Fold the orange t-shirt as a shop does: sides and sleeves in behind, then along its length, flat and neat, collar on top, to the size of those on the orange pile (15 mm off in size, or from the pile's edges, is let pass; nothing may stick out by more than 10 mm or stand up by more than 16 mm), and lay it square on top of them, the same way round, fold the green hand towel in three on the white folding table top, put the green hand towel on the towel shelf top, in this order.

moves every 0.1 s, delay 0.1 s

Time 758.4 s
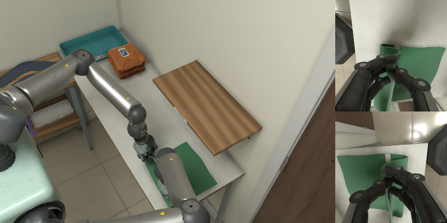C552 R509821390516598510415518450002t500491645i523497645m500511649r477503646e517714321 L484820434516598509584481551002t500506645i523501644m500487649r477498645e424715471

R487495491 L486496493501500499500
R486497491501500498500 L486498493502500498500
R485499490 L484499491502499498500
R484500488501500498500 L483500490502499498500
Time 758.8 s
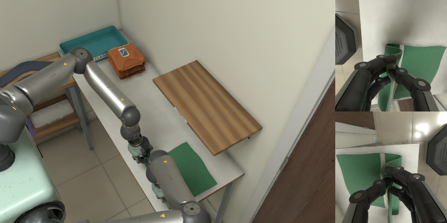C552 R504819387518598511416521450002t500491645i523497645m500511648r477503646e517714319 L478819431519598511584478550002t500506645i523501644m500487649r477498645e422714473

R483501488501500497500 L482501490501500498500
R483501488501500497500 L483501490501500498500
R484501490 L484501491502500498500
R488501492501501498500 L487501493
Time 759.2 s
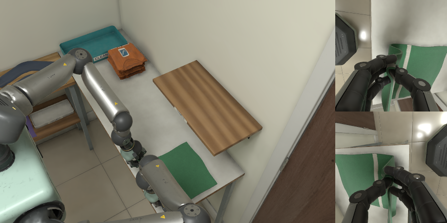C552 R497820382521597513417525450002t500491645i523497645m500511648r477503646e517715318 L471819427522597513583475550002t500506645i523501644m500487649r477498645e421715473

R493501495 L493502496501500499500
R501501499499500500500 L501502501500500500500
R508502503498500503500 L508502505498500502500
R513502507498500504500 L512502508497500504500
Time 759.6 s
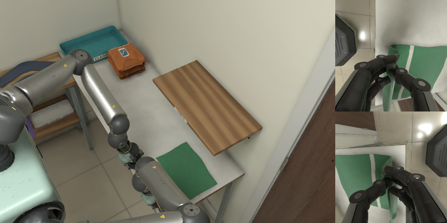C552 R496820382522597513417525450002t500491645i523497645m500511648r477503646e517716319 L470820426522597513583474550002t500506645i523501644m500487649r477498645e422717473

R515502508498500504500 L514503509497500504500
R515503507498500503500 L514504508498500503500
R513505506498500503500 L512504508498500503500
R512505505498500503500 L511505507498500503500
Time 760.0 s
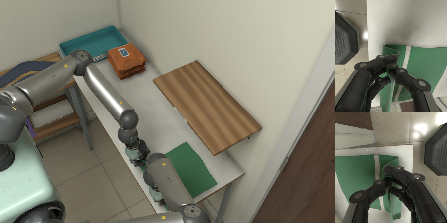C552 R502822385516598510416519450002t500491645i523497645m500511648r477503646e517716318 L476822429516598510584481550002t500506645i523501644m500487649r477498645e422717472

R512505505498500502500 L511506507499500503500e507500495
R511506505498500502500 L510506507499500502500
R510507505499500502500 L510506507499500502500
R509508505499500502500 L508507507499500502500
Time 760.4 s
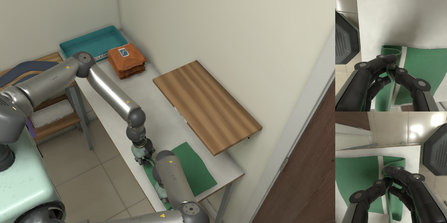C552 R507825388512599507415514449002t500491645i523497645m500511649r477503646e517717320 L481825432512599508585486551002t500506645i523501644m500487649r477498645e425717471

R509508504 L508507506499500501500
R508509504499501501500 L507508506499500501500
R508509504499501501500 L507509506
R508509503499500501500e497504510 L506508506500500501500
